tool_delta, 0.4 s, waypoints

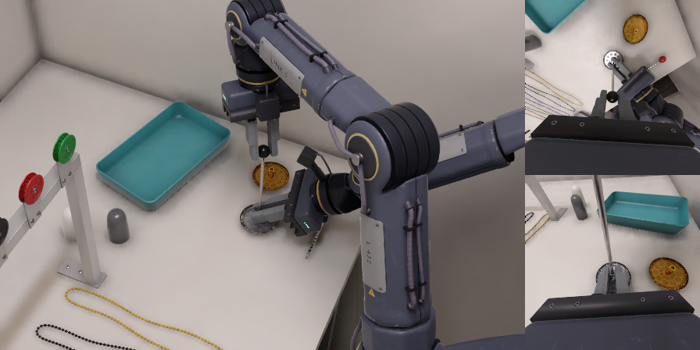R 44 1112 900, -80 57 17, 21 0 98, 10. L 42 954 901, 9 97 -24, 95 -1 31, 20. Camera 1137, 3 75 66, 100 -4 0

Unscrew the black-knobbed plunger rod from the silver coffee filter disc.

R498500501500500500490 L500500500500500500515
